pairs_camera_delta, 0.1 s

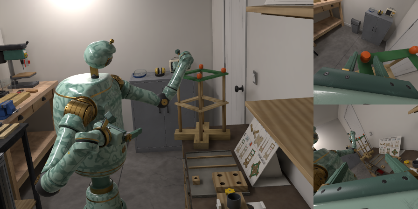R -115 78 1205, 52 -22 82, 84 32 -45, 110. L 140 -223 2134, -17 24 95, 97 -13 21, 46. Base. Camera 911, -7 -95 -30

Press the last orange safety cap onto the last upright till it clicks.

R: position x=+0 y=+0 z=+0 | L: position x=+1 y=-27 z=-18 rotation rx=-0.1 ry=+0.3 rz=-0.1 grip=+40 | base forward=+0 left=+0 turn_left=+0.0
